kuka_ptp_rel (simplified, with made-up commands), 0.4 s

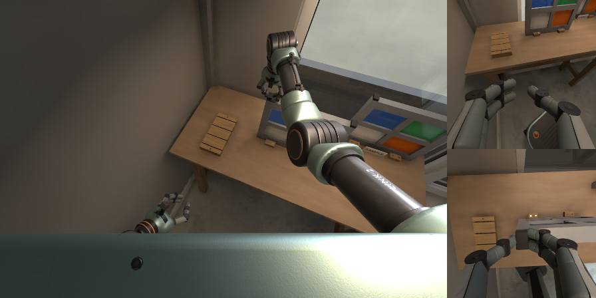R joints 51 -8 47 -11 -90 118, 686 -184 1094, 14 -9 -99, -40 -92 2, 13, tips 0 -15 144, 12 16 146, -12 16 146. L joints -47 3 118 51 -35 19, 297 142 975, 64 -45 -62, -62 -78 -7, 18, tips 0 18 145, 12 -17 146, -12 -17 146. Torso joints 940. Base. Head 0 61. Camera 118 0 1684, 48 0 -87, 0 -100 0

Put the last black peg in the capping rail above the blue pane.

R: PTP_REL {A1 0.03, A2 0.00, A3 -0.06, A4 0.00, A5 0.02, A6 0.01}
R: GRIP(10.5)
R: SET_thumb({thumb_x 0.0, thumb_y -31.3, thumb_z 17.1})
R: SET_index({index_x 0.0, index_y 26.9, index_z 13.9})
R: SET_middle({middle_x 0.0, middle_y 27.7, middle_z 13.8})
